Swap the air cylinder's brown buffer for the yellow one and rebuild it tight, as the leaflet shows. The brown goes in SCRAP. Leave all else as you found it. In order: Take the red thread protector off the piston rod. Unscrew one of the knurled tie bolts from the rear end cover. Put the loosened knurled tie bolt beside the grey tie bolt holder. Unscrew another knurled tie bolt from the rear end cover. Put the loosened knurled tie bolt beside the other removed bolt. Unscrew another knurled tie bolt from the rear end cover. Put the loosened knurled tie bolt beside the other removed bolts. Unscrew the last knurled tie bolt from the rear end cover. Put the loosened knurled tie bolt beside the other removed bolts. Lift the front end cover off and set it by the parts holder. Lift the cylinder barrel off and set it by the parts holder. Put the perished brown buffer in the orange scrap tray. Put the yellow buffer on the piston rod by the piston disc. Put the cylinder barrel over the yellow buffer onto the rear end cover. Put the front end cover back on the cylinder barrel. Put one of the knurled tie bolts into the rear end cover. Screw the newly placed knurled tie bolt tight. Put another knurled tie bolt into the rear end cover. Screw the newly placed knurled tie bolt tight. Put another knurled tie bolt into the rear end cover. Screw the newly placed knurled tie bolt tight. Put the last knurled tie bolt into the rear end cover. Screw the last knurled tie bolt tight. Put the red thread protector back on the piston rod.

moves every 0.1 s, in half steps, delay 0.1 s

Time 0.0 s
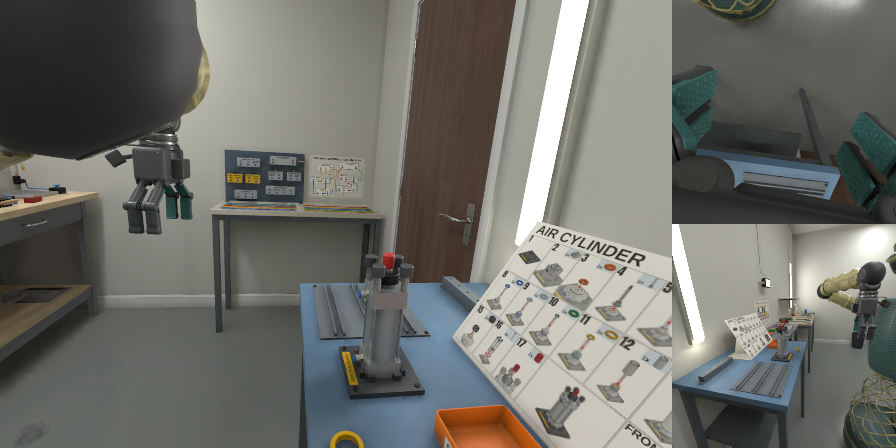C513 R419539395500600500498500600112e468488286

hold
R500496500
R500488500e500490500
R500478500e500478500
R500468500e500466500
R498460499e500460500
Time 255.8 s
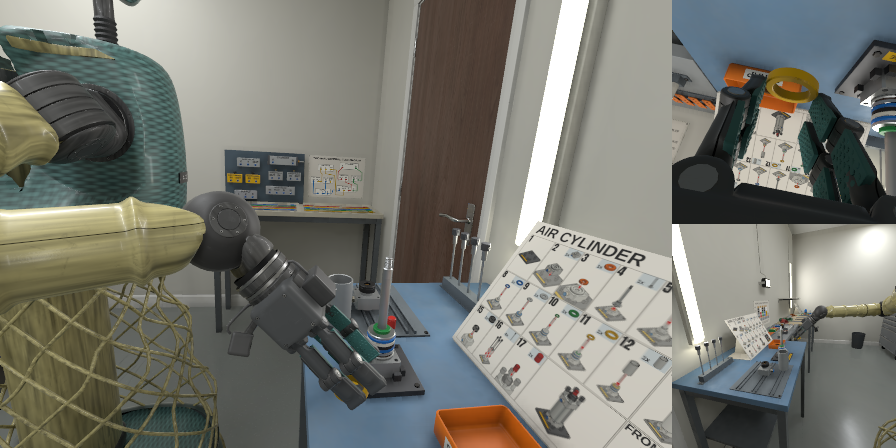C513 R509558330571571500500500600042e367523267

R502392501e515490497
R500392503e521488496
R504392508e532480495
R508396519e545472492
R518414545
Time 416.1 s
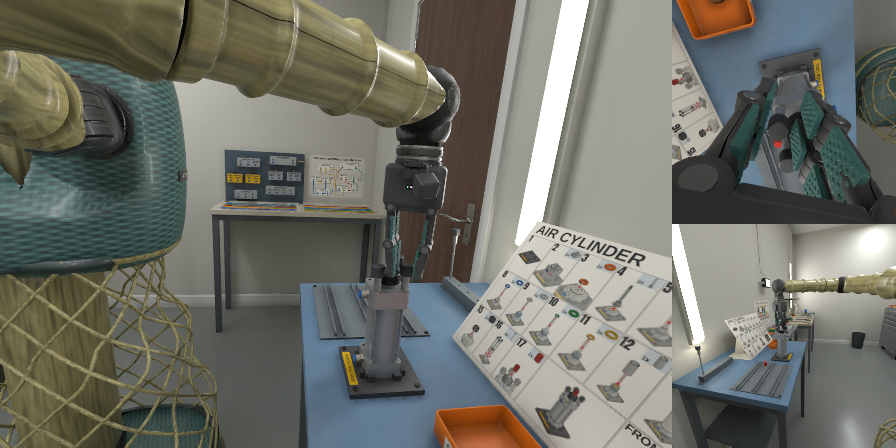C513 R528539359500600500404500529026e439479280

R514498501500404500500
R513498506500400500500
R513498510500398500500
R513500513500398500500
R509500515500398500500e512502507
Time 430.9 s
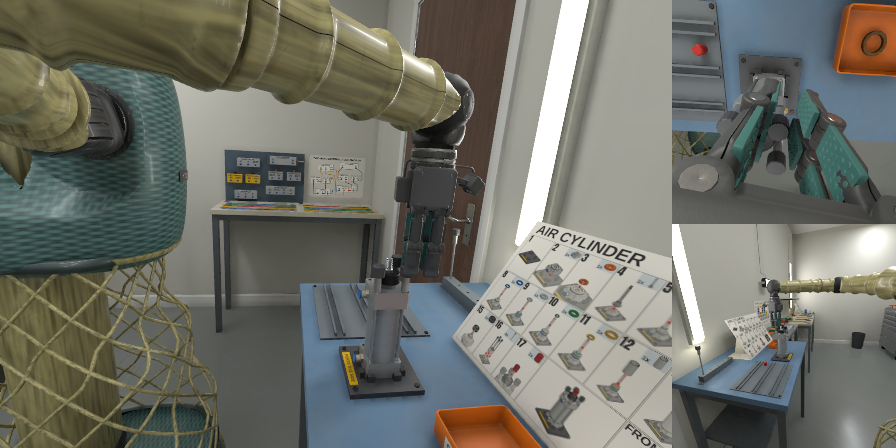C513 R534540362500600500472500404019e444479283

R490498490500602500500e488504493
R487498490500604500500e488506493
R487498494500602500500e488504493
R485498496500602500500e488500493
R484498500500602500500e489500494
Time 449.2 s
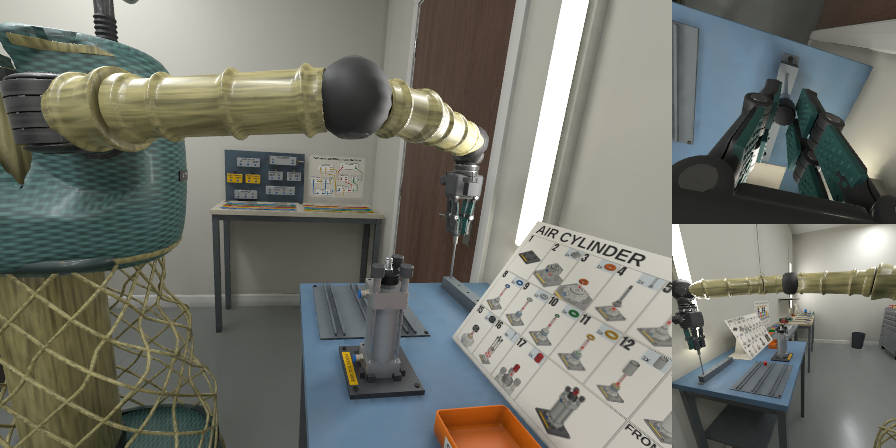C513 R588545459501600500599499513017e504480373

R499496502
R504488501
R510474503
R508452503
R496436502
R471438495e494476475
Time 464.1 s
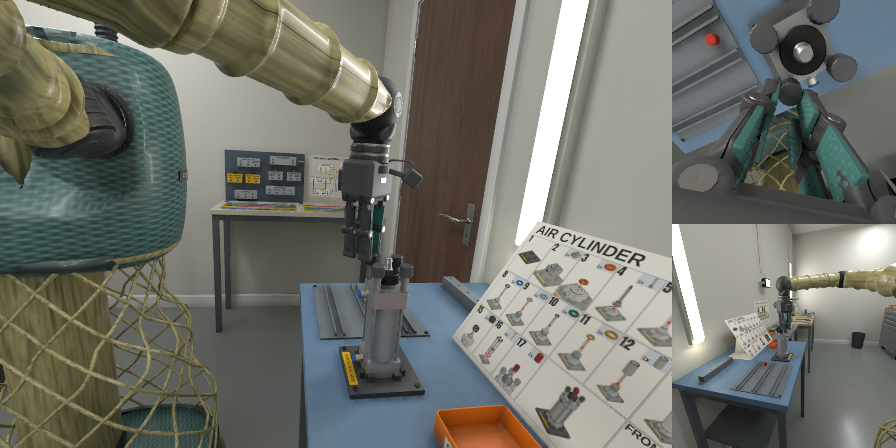C513 R513539376500600501436500424019e440470282

R515500507498602499500
R515500504500602500500
R516500500500604500500
R514500498498598499500
R510500497498572499500
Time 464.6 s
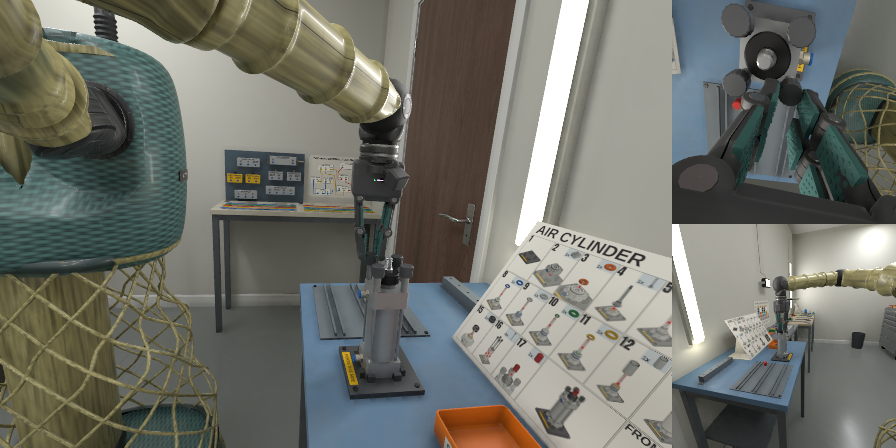C513 R517539378500600501400500510019e444468284

R504500498500540500510
R501500498500516500506
hold
hold
R499498502498496499500
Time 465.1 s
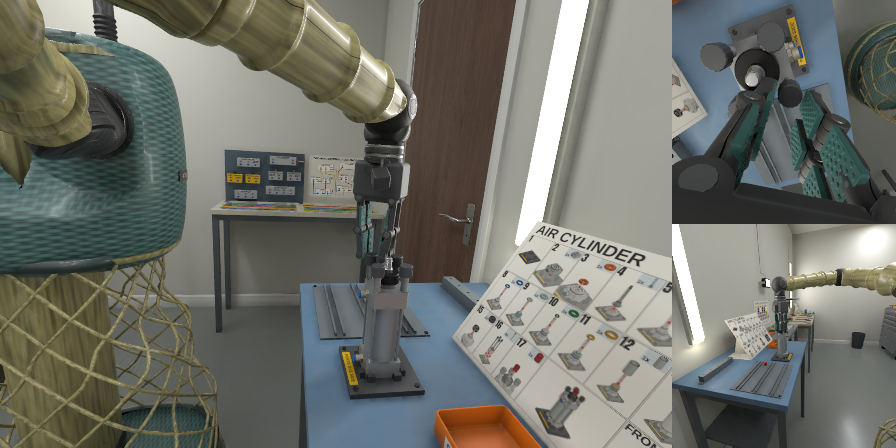C513 R519539377500600500411500545026e444467285

R492498504500460500500
R485500506500418500500
R482500504500398500500
R483498499500396500500e491512493
R485498496500398500500e491514493
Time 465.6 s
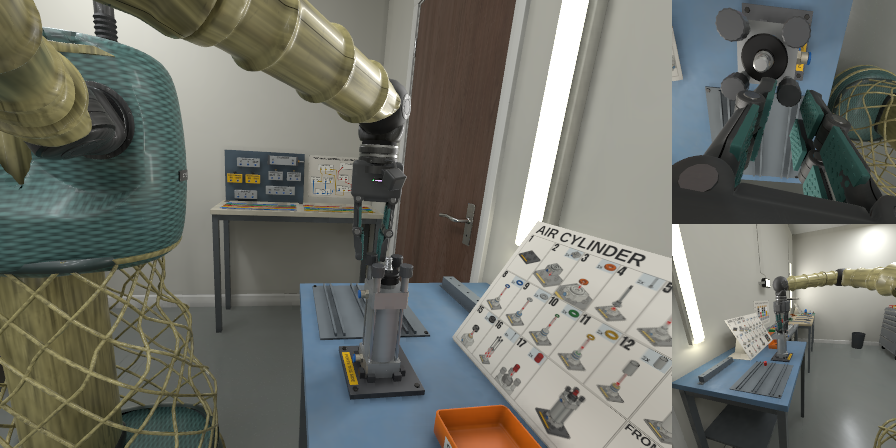C513 R516539378500600500401500486026e443468283

R487500494500398500500e489512491
R488500493500400500500e487510490
R489500491500400500500e486512489
R491500488500400500500
R496500486500402500500
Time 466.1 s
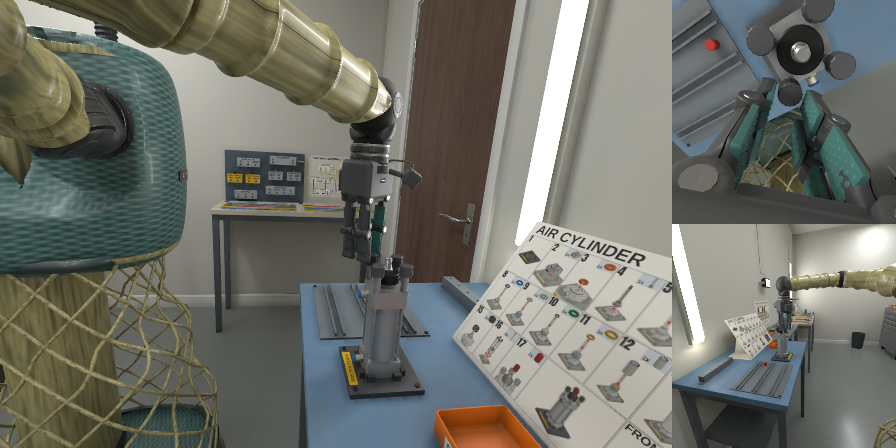C513 R513539376500600500447500415026e440470281

R498498486500402500500
R498498486499402502500
R501500488499402502500
R506500489500406500500
R505498491500432500500
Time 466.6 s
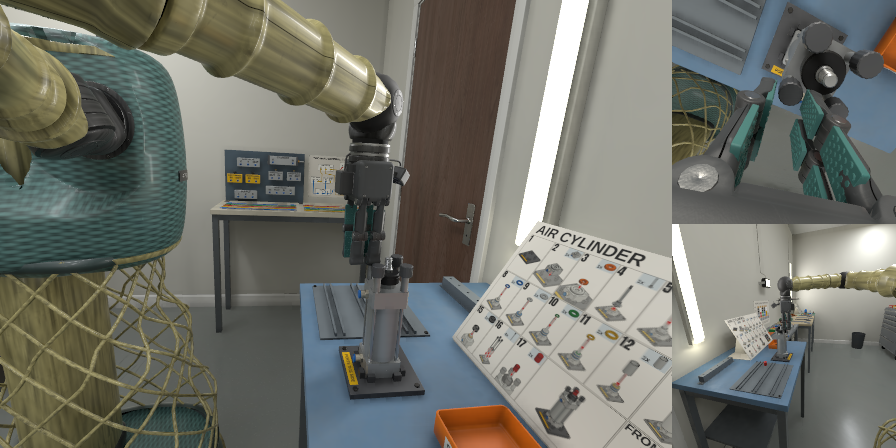C513 R512539372500600500536500407026e437472279

R501498496500462500486e498508499
R500500500500484500500
hold
hold
R499500504500504500500
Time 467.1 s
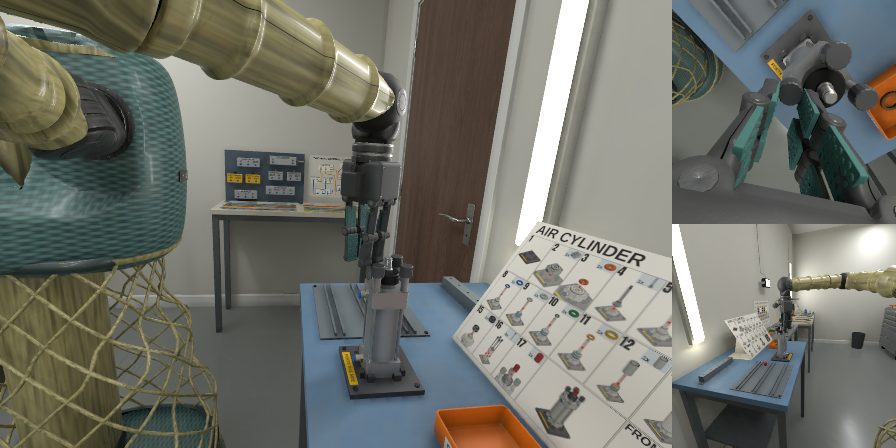C513 R513539370500600500566500425019e436473279

R497500508500536500500
R496500512500576500500
R496500515500594500500
R498500516498598499500
R500500516498598499500e512496507
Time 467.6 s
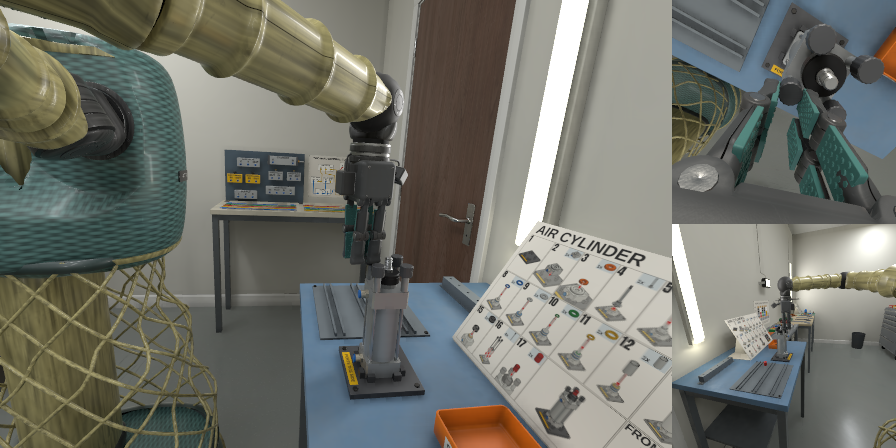C513 R512539372500600500525500403019e437472279

R505500517500598500500e515496510
R506500515500600500500e512494507
R509500512498600499500
R511500511500602500500
R514500508500602500500
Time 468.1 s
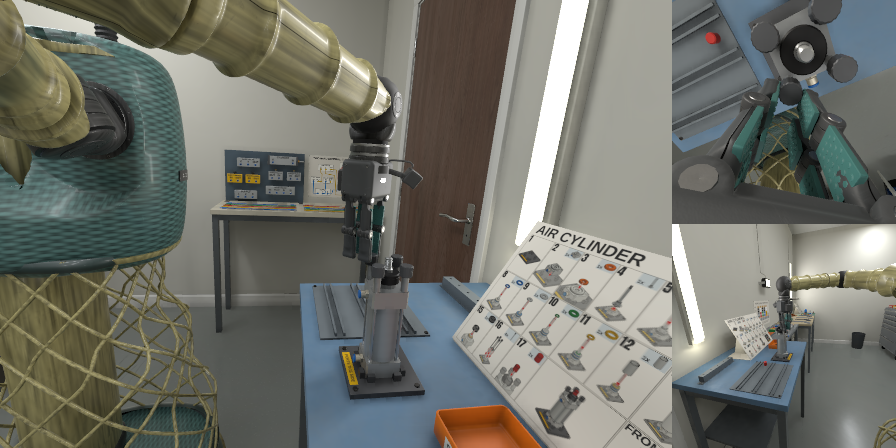C513 R513539376500600500437500422019e440470282

R515500507498602499500
R515500504497604500500e512494507
R516500500498604499500
R515500497500600500500
R511500496500576500500
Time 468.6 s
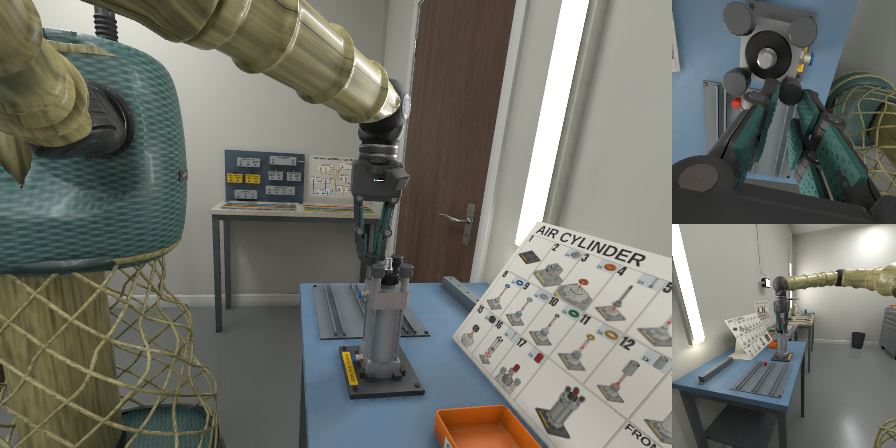C513 R517539378500600500400500508019e443467284

R504500498498544499510
R501500498497518500506
R500500500499506502500
hold
hold
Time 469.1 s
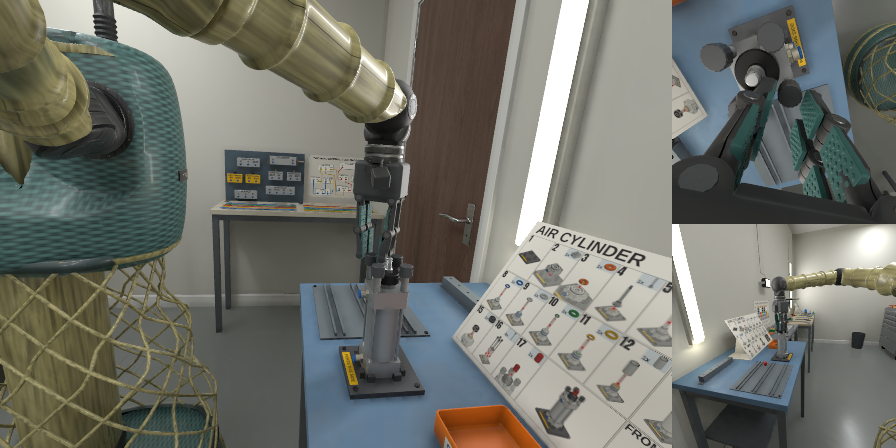C513 R519539377500600500411500545026e444466285

hold
R492500504501454498500
R485500506501410498500
R482498504500396500500e494508495
R484498500500398500500e494512495
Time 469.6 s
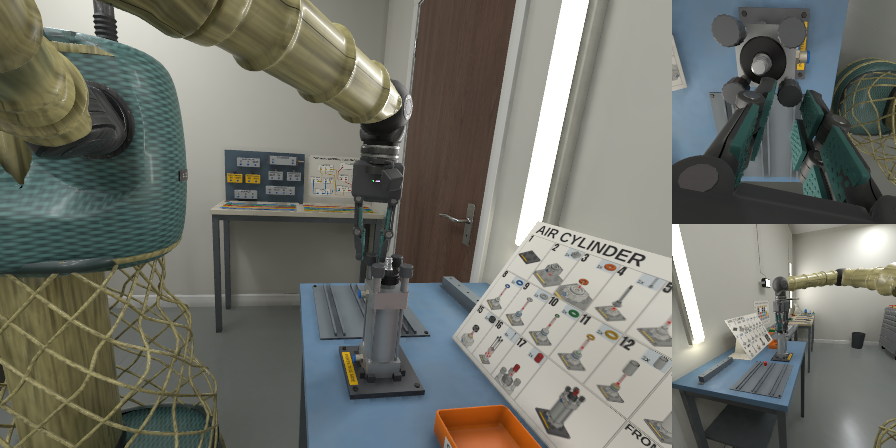C513 R516539378500600500400500494026e443467284

R485500496500396500500e489512491
R487500494500396500500e487510490
R486498492500398500500e486512489
R490498490500400500500
R493500489500402500500
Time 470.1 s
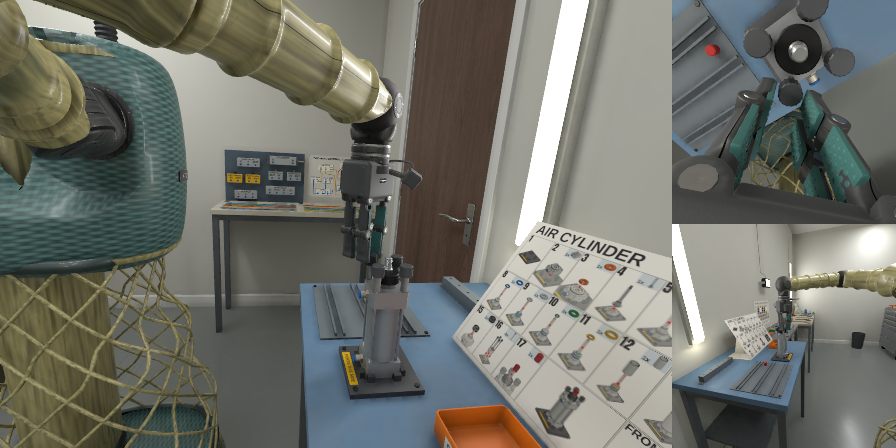C513 R513539376500600500441500420026e441470282

R494500488500402500500
R497500485500402500500
R500500484500402500500
R503498487500402500500
R506498489500408500500e497510498
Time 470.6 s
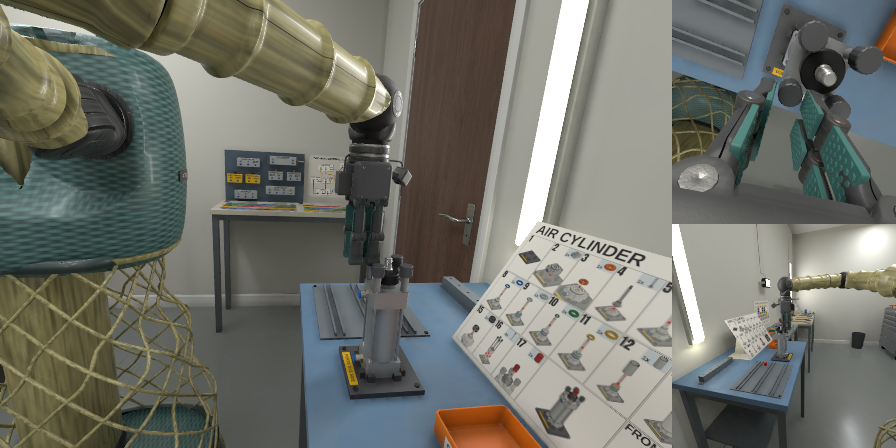C513 R512539372500600501529501404026e437471280

R505500494500434500500
R502500497500464500486
R500498500498486499500
hold
hold
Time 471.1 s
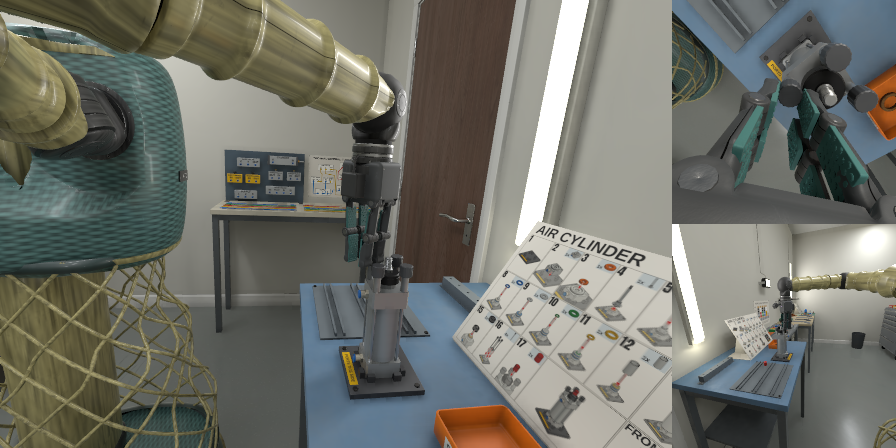C513 R513539370500600500566500425020e436473279

R498498503500506500500
R497498508500542500500
R493498512500578500500
R496498515500594500500
R498498516500598500500
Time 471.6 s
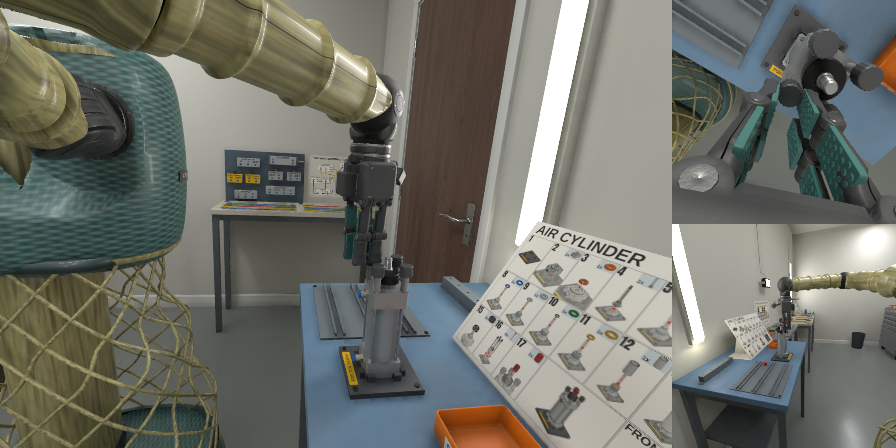C513 R512539372500600500532500405019e437472279

R499500517500598500500e511498506
R503500515500598500500
R506500515500596500500
R509500515500598500500
R510500513500600500500
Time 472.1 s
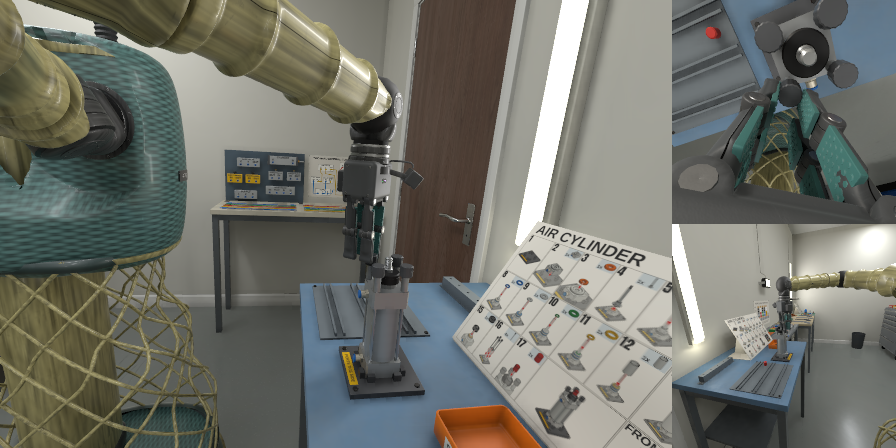C513 R513539376500600500436500424019e440469282

R513500510500602500500e516494512
R514500508500604500500e512498507
R513500506498602499500
R516500502500602500500
R516500500500598500500
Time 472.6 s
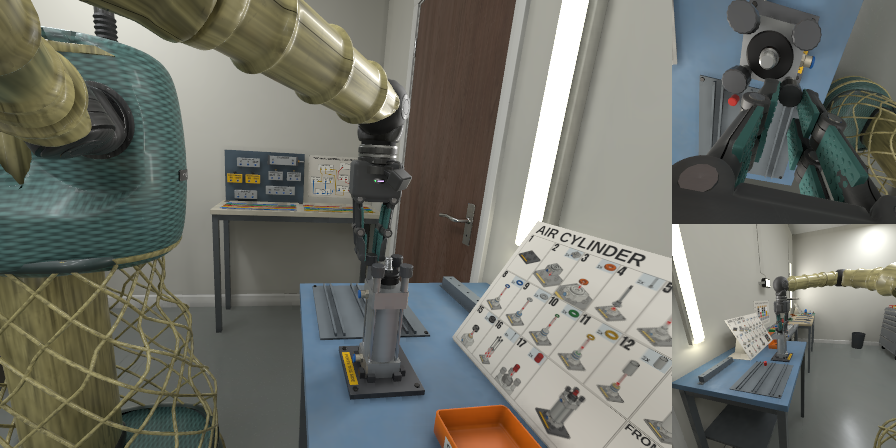C513 R517539378500600500400500501019e443468284

R511500499500570500500
R506500499500540500510
R502500501500516500506
R502500501500504500500
hold
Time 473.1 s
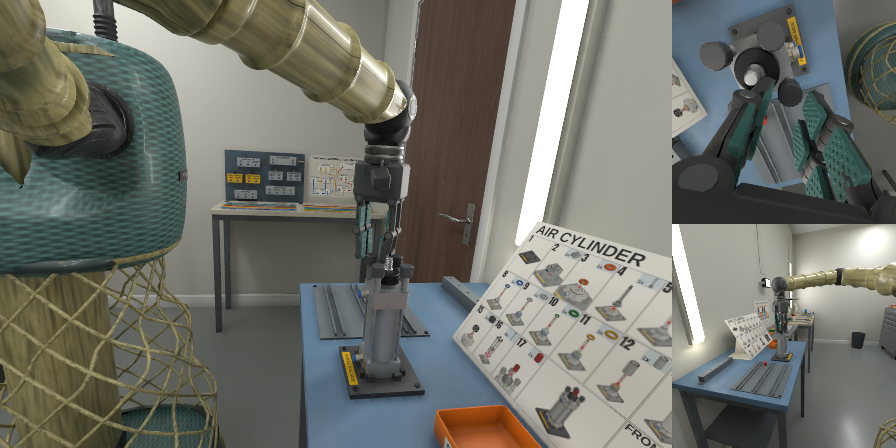C513 R519539377500600500411500545026e444466285

R499498502500494500500
R492498504500460500500
R485498506500418500500
R482500504500398500500e494510495
R483500499500398500500e491512493
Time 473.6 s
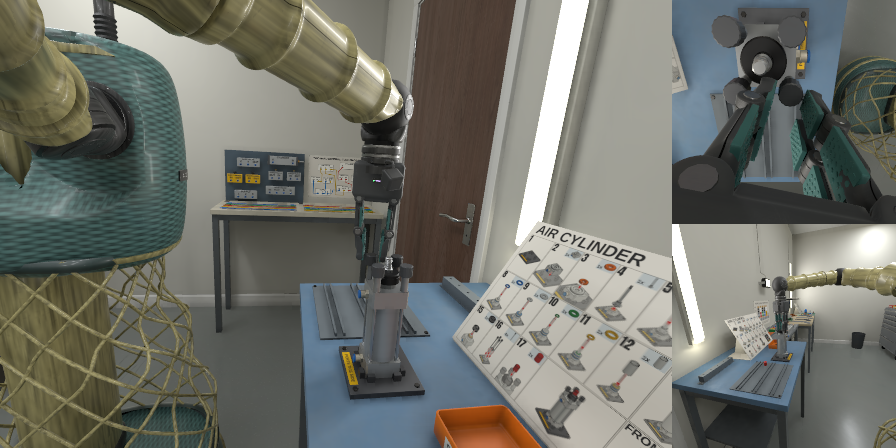C513 R517539378500600500400500506026e444466285

R484500495500398500500e489512491
R487498494500398500500e489508491
R488500493500398500500e487510490
R489498491500400500500e486512489
R491498488500400500500
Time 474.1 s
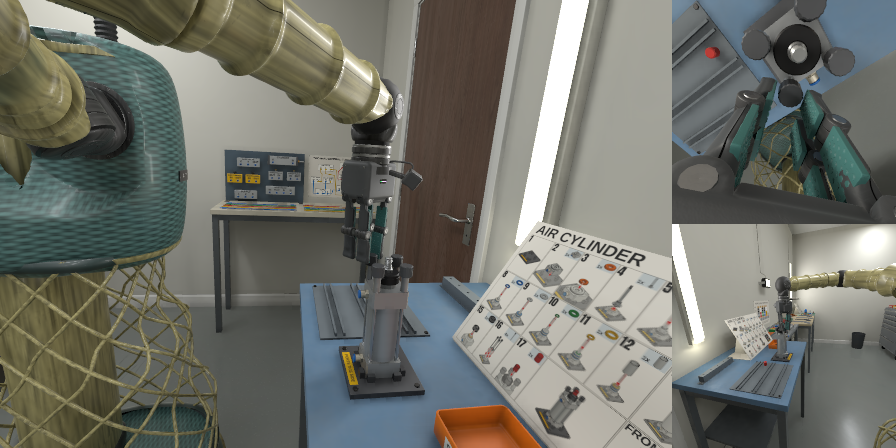C513 R513539376500600500439500421026e441469282

R496500486500402500500
R497500488500402500500
R500498487500402500500
R503498487500404500500
R504500488500406500500e495510496
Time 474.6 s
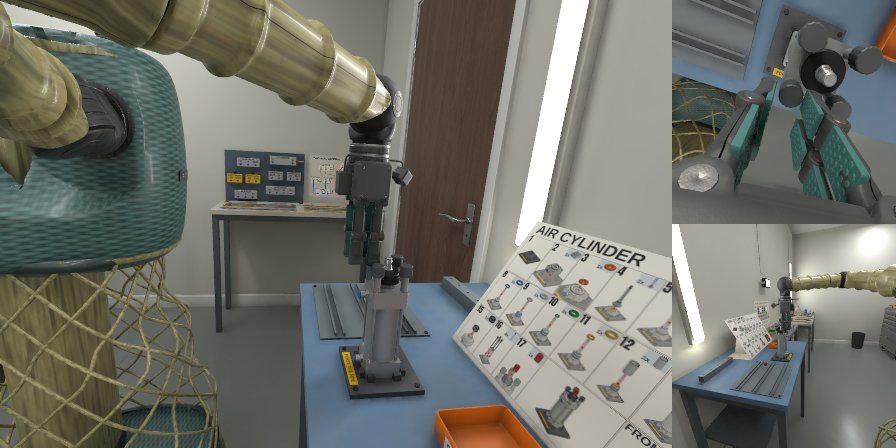C513 R512539372500600500527500404026e437471280

R503500492500430500500e497508498
R502500497500462500486e498504499
R501498498500484500500
hold
hold
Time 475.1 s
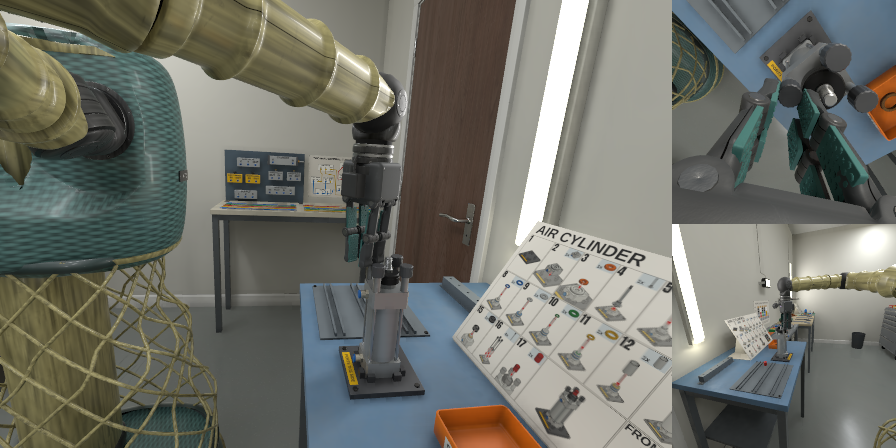C513 R513539370500600501566501425020e436473279

hold
hold
R495500506500540500500
R493500512500582500500
R493500515500596500500
R498500516499598502500
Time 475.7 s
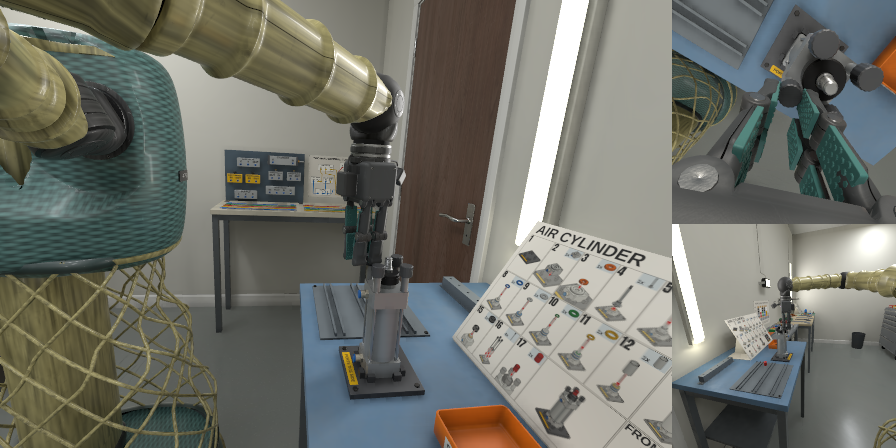C513 R512539372500600501532501405019e437472279

R499500517499598502500e514494508
R502500517500598500500e512498507
R503500515498598499500e512494507
R507500513498600499500e514492508
R510500513500602500500
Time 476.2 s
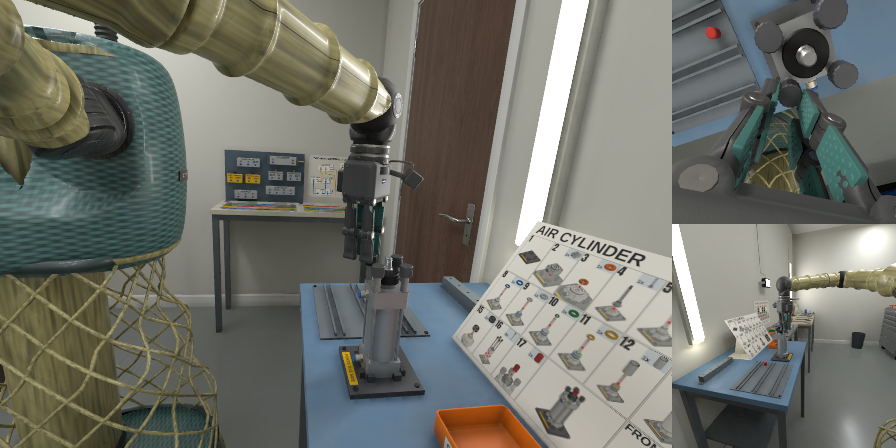C513 R513539376500600500443500418019e440470281

R511500511500602500500
R514500508500602500500
R513500506500602500500
R514500501500602500500
R516500500500598500500e508498506
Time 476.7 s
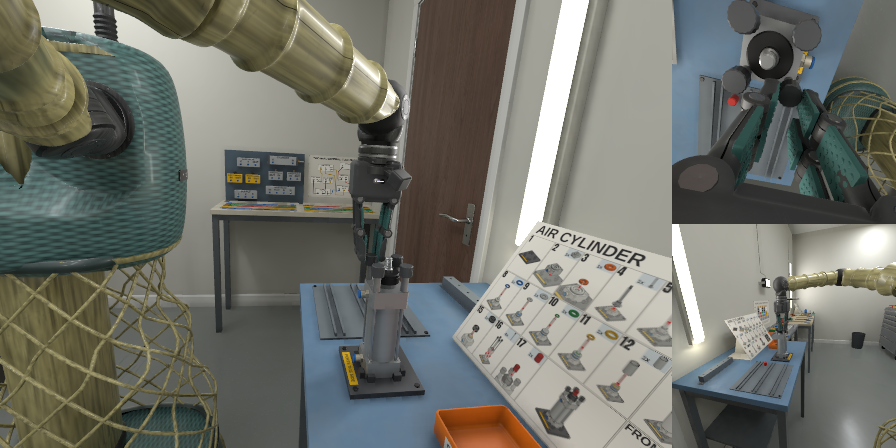C513 R517539378500600500400500510019e444466284

R511500499500572500500
R506500499500538500510
R502500501500516500506
hold
hold
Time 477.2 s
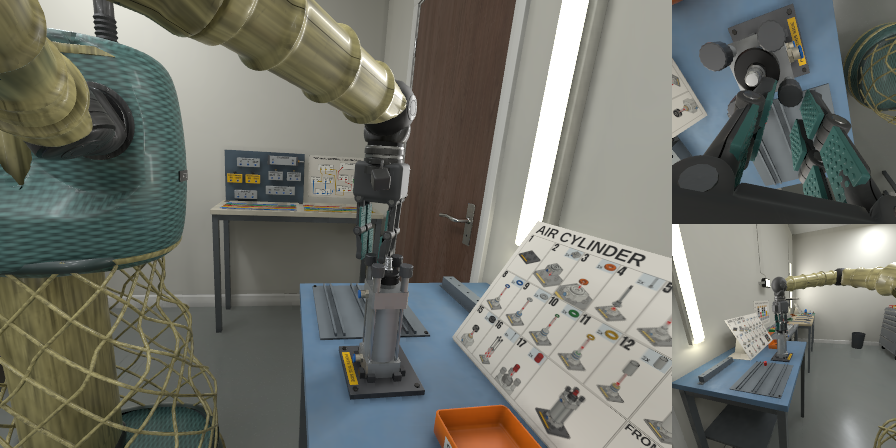C513 R519539377500600500411500545026e444466285

R499498502500496500500
R493498502500460500500
R486498504500418500500
R482500504500398500500
R482500501500398500500
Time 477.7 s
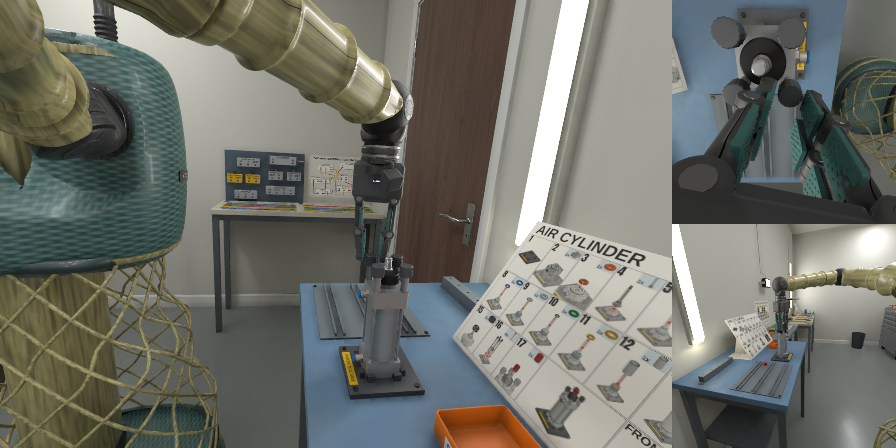C513 R517539378500600500400500506026e444466285

R484498498500398500500e491512493
R487498494500398500500e487516487
R489500491500398500500
R490500490500400500500
R491500488500402500500
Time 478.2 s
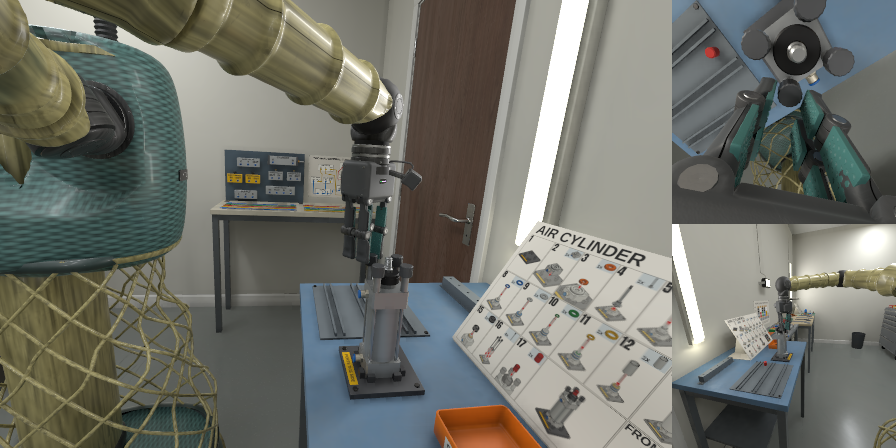C513 R513539376500600500439500421026e441469282

R494498488500402500500
R497498488500402500500
R500498487500402500500e489516491
R503500487500402500500
R506500487499406502500
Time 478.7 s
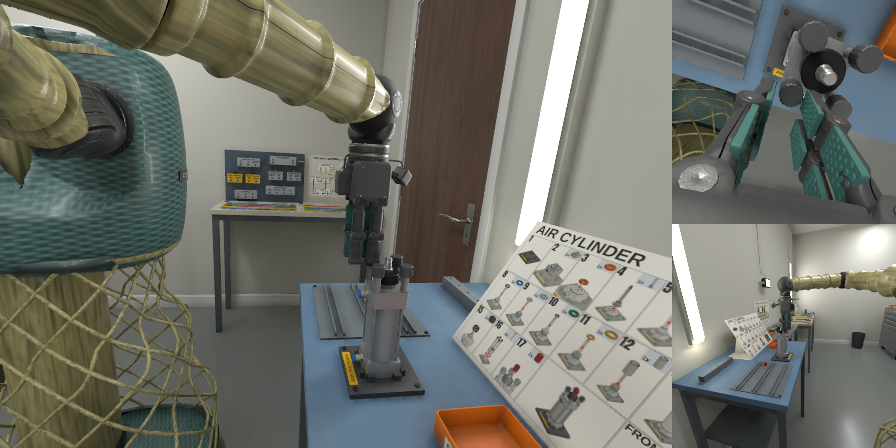C513 R512539372500600500536500407026e437472279

R505498491499432502500
R502500497500462500486
R500500500500482500500
hold
hold
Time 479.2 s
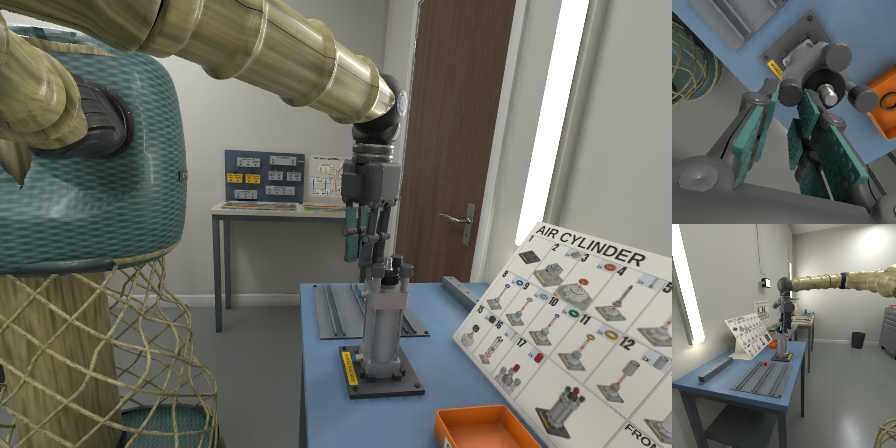C513 R513539370500600500567500425020e436472279

R498500503500506500500
R497500508500538500500
R494500511500576500500
R494500513500594500500
R498500516500596500500
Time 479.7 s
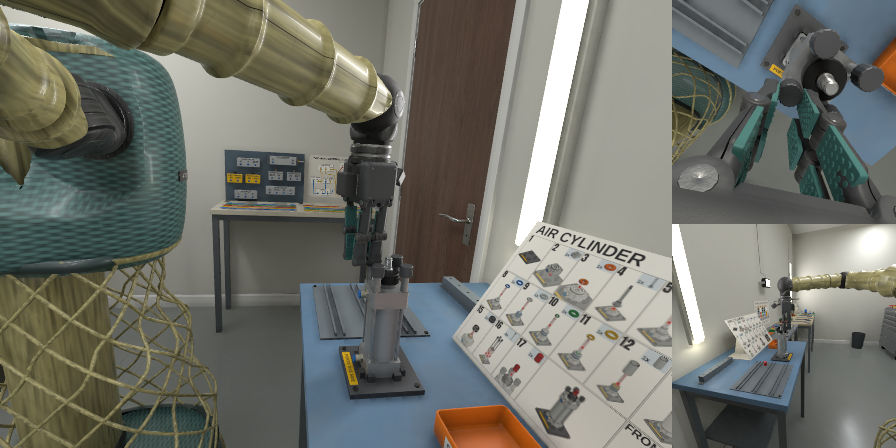C513 R512539372500600500534500406019e437472279

R500500516500598500500e511498506
R503500515500598500500
R506500515500598500500
R507500513498598499500
R510500513498602499500
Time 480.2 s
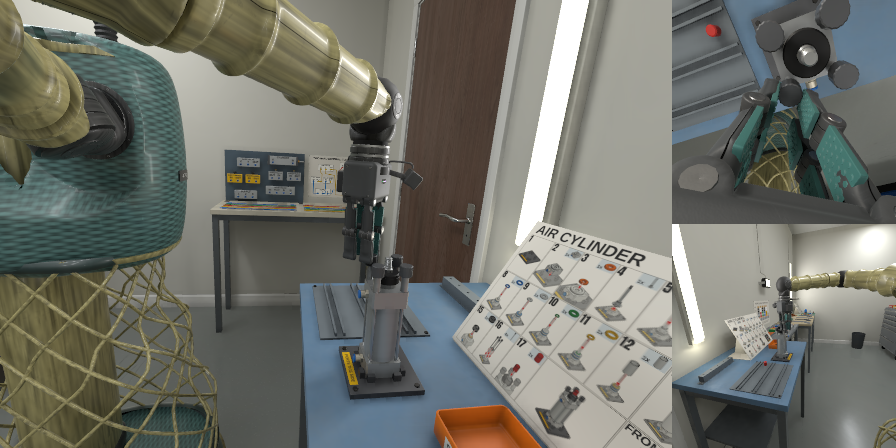C513 R513539376500600500445500417019e440470281

R513500510500602500500e516494512
R514500508500602500500e512498507
R515500504500602500500
R514500501500602500500
R516500500500600500500
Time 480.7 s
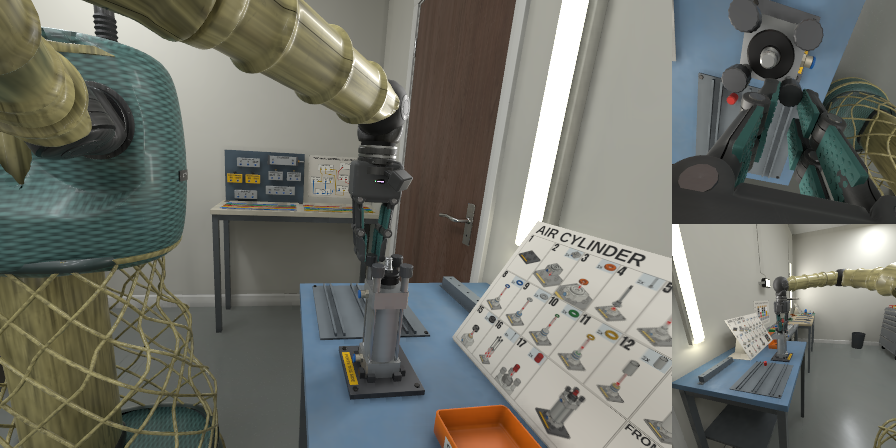C513 R517539378500600500400500498019e443467284

R511500499500576500500
R506500499500542500510
R503500500500518500506
hold
hold
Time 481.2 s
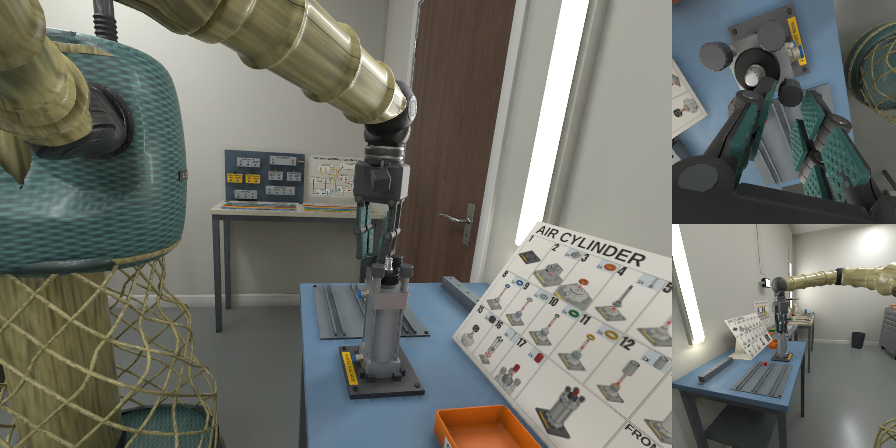C513 R519539377500600500411500545025e444466285

hold
hold
R492498504500454500500
R485498506500410500500e495512493
R482498504498396499500
R482500501498396499500
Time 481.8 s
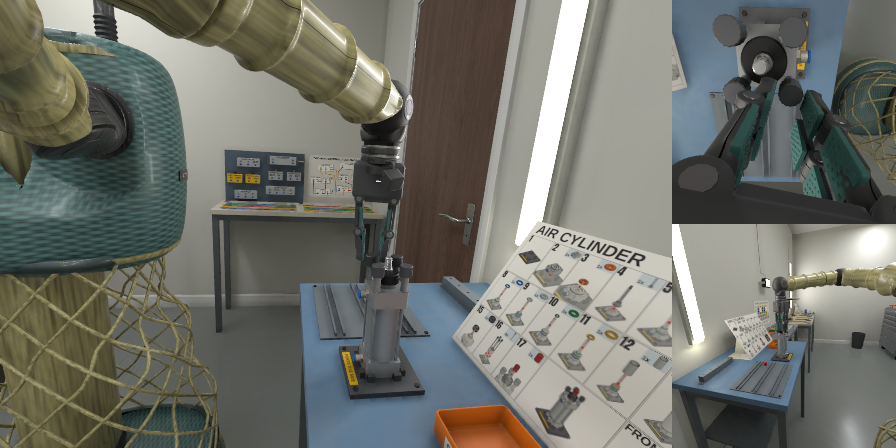C513 R517539378500600500400500504026e444467284

R484500498500398500500
R487500494499398502500
R487500490499398502500
R490498490500400500500e486516489
R491498488502404501500
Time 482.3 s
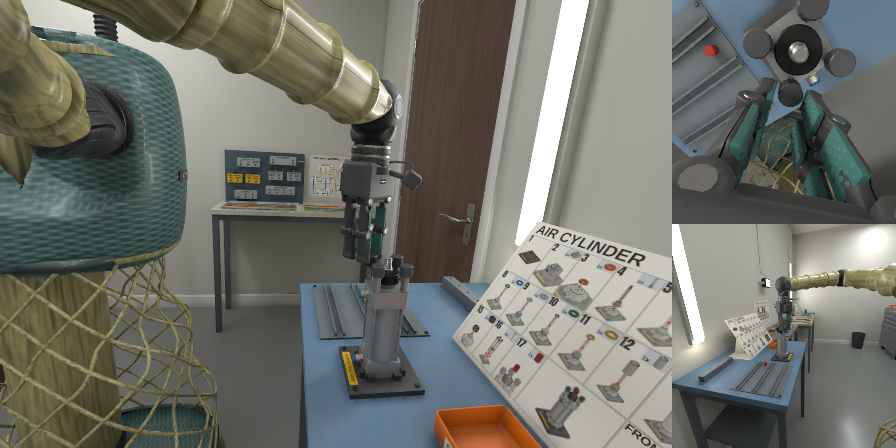C513 R513539376500600500441500419026e441468282

R494500488502402501500
R498500486500402500500
R500498487500402500500
R503498487500402500500
R506498489500408500500
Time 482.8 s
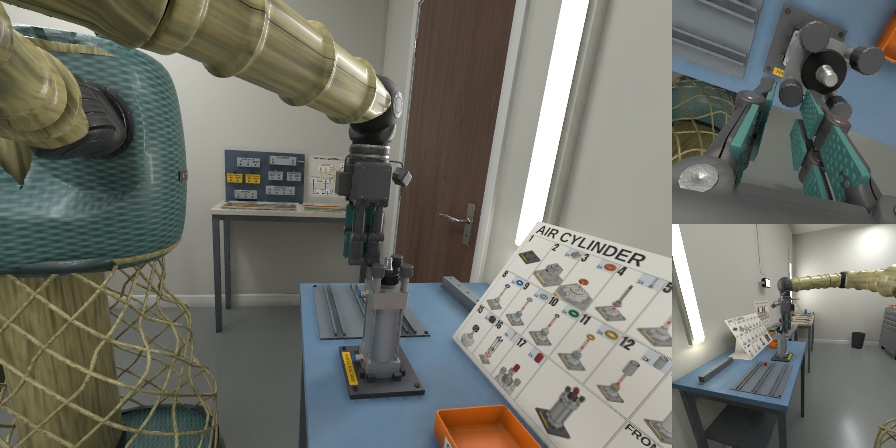C513 R512539372500600501529501404026e437471280

R505500494500436500500
R502500497500464500486e500506500
R500498500498484499500
hold
R499498502500500500500
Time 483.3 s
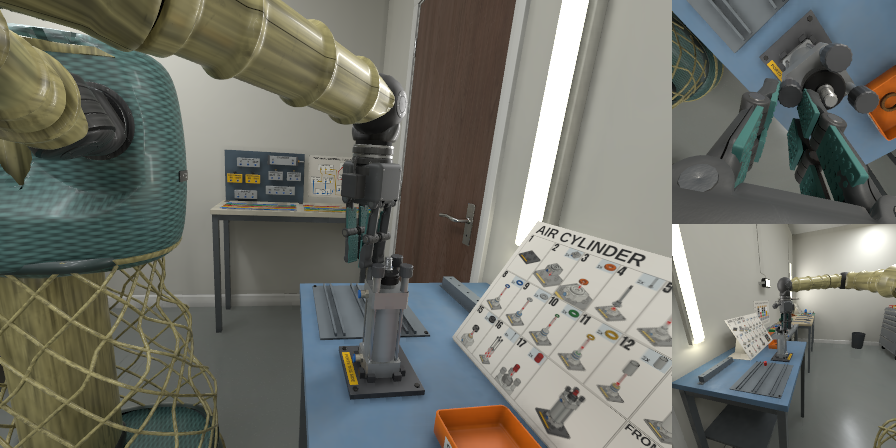C513 R513540370500600500567500425020e437472279

R498498503500508500500
R497498508500542500500
R493498512500578500500
R493498515500594500500
R498498516500598500500e509498505
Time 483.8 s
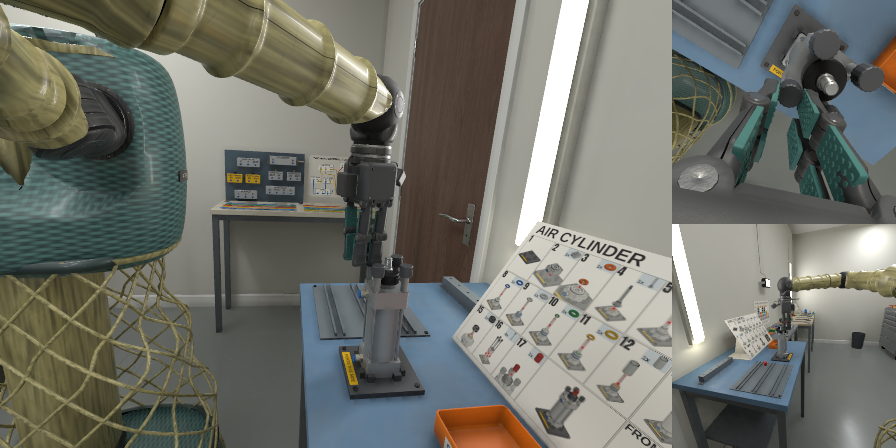C513 R512540372500600500532500405019e437471280

R499498517500598500500e511498506
R502498517500598500500e511496506
R505498517500598500500
R509498515500600500500
R510498513498600499500
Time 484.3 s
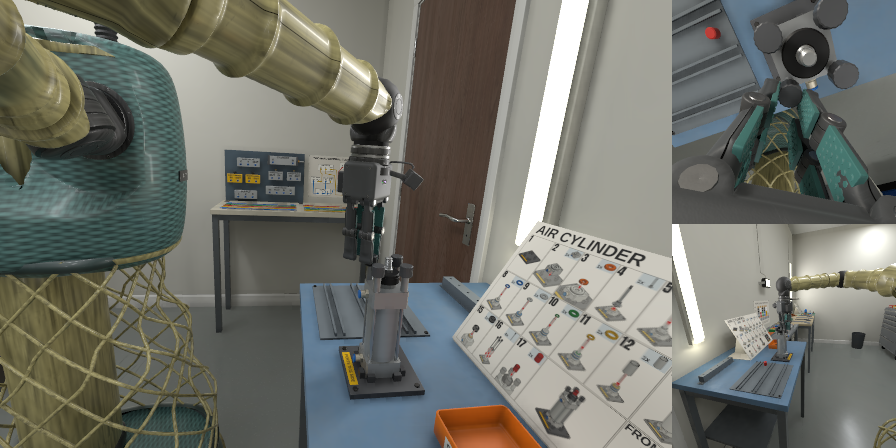C513 R513540376500600500443500418019e440470281

R511498511498602499500
R514498508500602500500
R515498507500602500500e513494510
R515498504498600499500e509500505
R514498501498598499500
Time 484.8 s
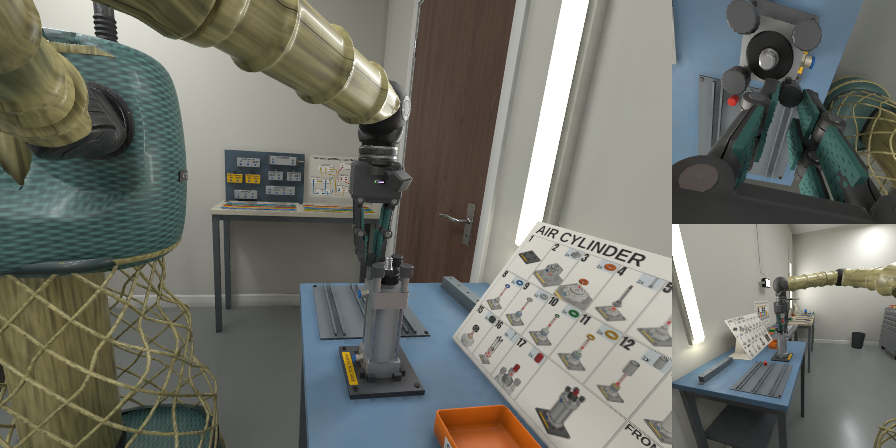C513 R517540378500600500400500501019e443467284

R511498499500572500500
R506498499500540500510
R502498501500516500506
hold
hold
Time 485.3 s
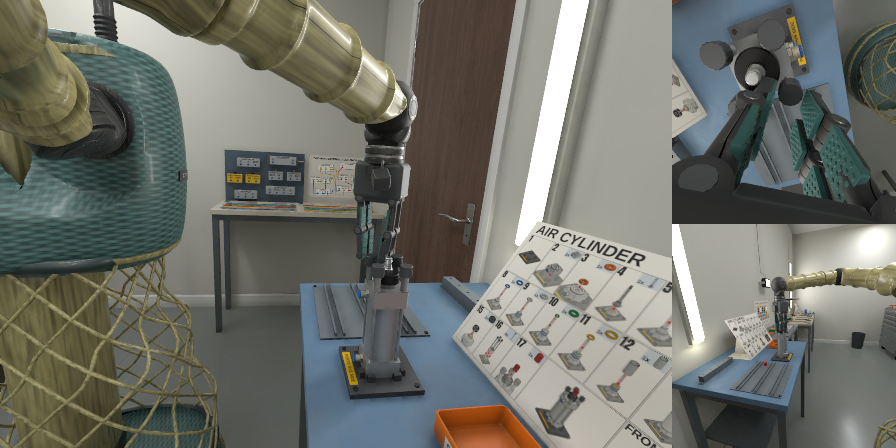C513 R519539377500600500411500545026e445466285

R499500502498494499500
R492500504500460500500
R485500506500418500500
R482500504500398500500
R483498499500396500500
